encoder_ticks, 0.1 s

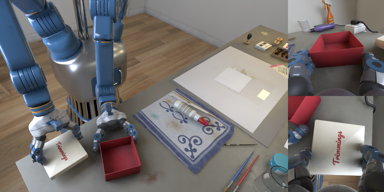R joints 18 25 -12 118 -18 3 75, 470 -374 57, 45 -4 -89, 1 -100 5, 104, tips 0 -62 116, 16 59 118, -15 71 117. L joints -47 81 -16 95 19 -63 81, 555 -221 28, 89 -42 -17, -44 -90 -7, 108, tips 0 68 117, 15 -65 118, -15 -61 118. Torso joints 66. Camera 855 -430 593, -49 53 -69, 68 73 8
2250,2327,1916,3395,1840,2087,2900,104,0,-62,116,16,59,118,-15,71,117,1509,2975,1871,3128,2269,1332,2970,108,0,68,117,15,-65,118,-15,-61,118,66

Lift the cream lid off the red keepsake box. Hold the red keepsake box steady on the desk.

2260,2357,1914,3394,1842,2055,2896,89,0,-37,118,17,34,118,-15,48,123,1509,2975,1871,3128,2269,1331,2970,93,0,66,117,15,-65,118,-16,-57,118,66
